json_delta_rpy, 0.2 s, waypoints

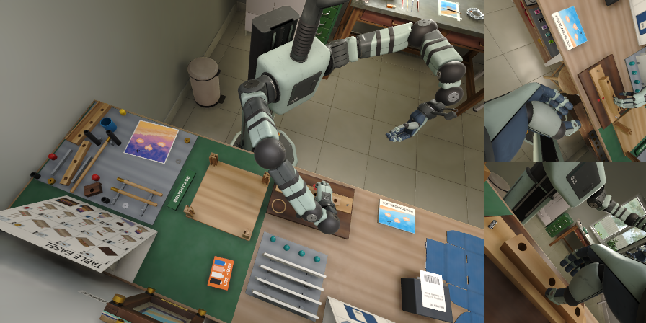R 482 -172 86, -16 22 -96, -64 72 27, 42, tips 13 12 104, 18 67 106, 3 67 105, -10 66 102. L 474 140 244, -32 -91 -28, -39 -14 91, 20, tips 12 -23 105, 18 -55 105, 4 -55 105, -10 -56 102. Base. Camera 526 -590 962, -33 26 -91, 55 83 3

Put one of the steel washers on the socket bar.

{"right": {"position": {"x": 1.1, "y": -0.8, "z": 3.4}, "rotation": {"roll": 0.4, "pitch": -0.2, "yaw": 0.1}, "thumb": {"thumb_x": -0.2, "thumb_y": 0.1, "thumb_z": 0.0}, "index": {"index_x": -0.1, "index_y": -0.4, "index_z": 0.0}, "middle": {"middle_x": 0.1, "middle_y": -0.5, "middle_z": 0.0}, "ring": {"ring_x": 0.0, "ring_y": 0.2, "ring_z": 0.0}}, "left": {"position": {"x": 0.2, "y": -0.1, "z": -0.1}, "thumb": {"thumb_x": -0.2, "thumb_y": -0.1, "thumb_z": 0.0}, "index": {"index_x": 0.0, "index_y": -0.2, "index_z": 0.0}, "middle": {"middle_x": 0.0, "middle_y": 0.6, "middle_z": 0.0}, "ring": {"ring_x": 0.0, "ring_y": 0.1, "ring_z": 0.0}}, "base": {"forward": -0.2, "left": -0.2, "turn_left": 0.0}}
